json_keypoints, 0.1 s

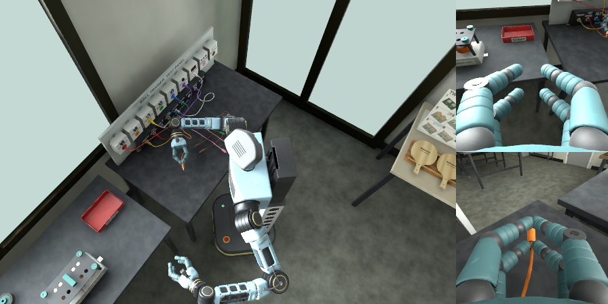R 368 -198 132, -11 94 -32, 99 12 0, 0, tips 19 -4 130, 19 5 131, -19 7 131, -19 -9 131. L 404 357 254, 58 -70 -42, -77 -64 0, 21, tips 19 19 131, 19 -19 131, -19 -19 131, -19 19 131. Base. Camera 232 569 1731, -7 -45 -89, -99 10 3
{"right": {"points": [380.8, -311.3, 170.5, 357.7, -199.7, 131.8, 377.5, -197.3, 131.8], "thumb": [18.6, -4.1, 130.0], "index": [18.6, 5.4, 130.8], "middle": [-18.6, 6.7, 130.7], "ring": [-18.6, -9.4, 130.8]}, "left": {"points": [333.9, 440.3, 304.5, 387.9, 343.6, 254.0, 419.7, 370.2, 254.0], "thumb": [18.6, 18.7, 131.3], "index": [18.6, -18.9, 131.1], "middle": [-18.6, -19.1, 131.0], "ring": [-18.6, 18.8, 131.0]}, "base": [0.0, 0.0, 0.000]}

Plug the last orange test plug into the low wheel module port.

{"right": {"points": [385.1, -322.7, 196.5, 383.0, -211.6, 150.2, 403.0, -213.0, 150.2], "thumb": [18.6, 16.6, 117.3], "index": [18.6, -26.9, 108.2], "middle": [-18.6, -24.7, 109.1], "ring": [-18.6, 23.3, 109.2]}, "left": {"points": [333.4, 440.7, 304.5, 387.3, 343.8, 254.0, 419.4, 370.6, 254.1], "thumb": [18.6, 18.9, 131.3], "index": [18.6, -19.2, 131.2], "middle": [-18.6, -19.4, 131.1], "ring": [-18.6, 19.2, 131.1]}}
